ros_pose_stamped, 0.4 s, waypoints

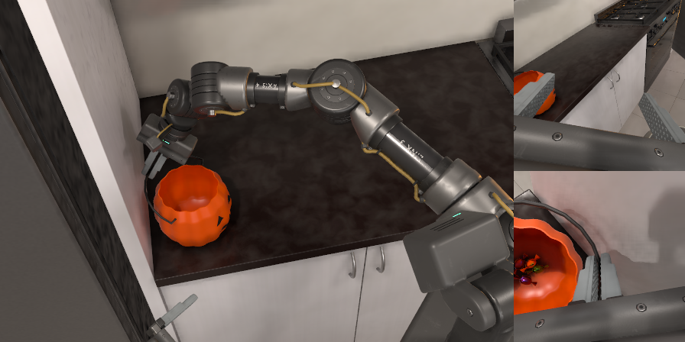R 771 -144 170, 35 43 -83, 84 25 48, 6. L 391 106 271, -4 -96 -29, -89 16 -42, 110. Camera 52 378 1160, 40 -50 -77, -82 -57 -7
right_pose: {position: {x: 0.7707, y: -0.1437, z: 0.1701}, orientation: {x: 0.541, y: 0.790, z: 0.287, w: 0.026}}
right_gripper: {position: 0.0062}
left_pose: {position: {x: 0.3915, y: 0.1063, z: 0.2714}, orientation: {x: 0.412, y: -0.690, z: 0.498, w: 0.325}}
left_gripper: {position: 0.1100}

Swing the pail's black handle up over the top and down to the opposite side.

right_pose: {position: {x: 0.7448, y: -0.1518, z: 0.2065}, orientation: {x: 0.537, y: 0.790, z: 0.294, w: 0.035}}
right_gripper: {position: 0.0072}
left_pose: {position: {x: 0.3915, y: 0.1059, z: 0.2714}, orientation: {x: 0.412, y: -0.690, z: 0.498, w: 0.324}}
